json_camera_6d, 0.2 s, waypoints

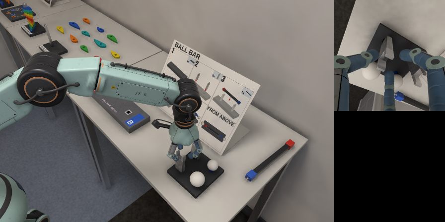R 53 140 879, 0 72 70, 73 -48 49, 40, tips 0 -28 146, 24 14 146, -24 14 146. Base. Camera 820, 0 -72 -70
{"arm": {"position": [0.053, 0.140, 0.879], "rotation": [-0.689, -0.504, 0.522, 0.725, -0.483, 0.491], "gripper": 0.040, "thumb": [0.000, -0.028, 0.146], "index": [0.024, 0.014, 0.146], "middle": [-0.024, 0.014, 0.146]}, "base": [0.000, 0.000, 0.000]}

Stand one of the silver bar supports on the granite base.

{"arm": {"position": [0.054, 0.154, 0.893], "rotation": [-0.689, -0.503, 0.522, 0.725, -0.485, 0.489], "gripper": 0.040, "thumb": [0.000, -0.028, 0.146], "index": [0.025, 0.014, 0.146], "middle": [-0.025, 0.014, 0.146]}, "base": [0.000, 0.000, 0.000]}
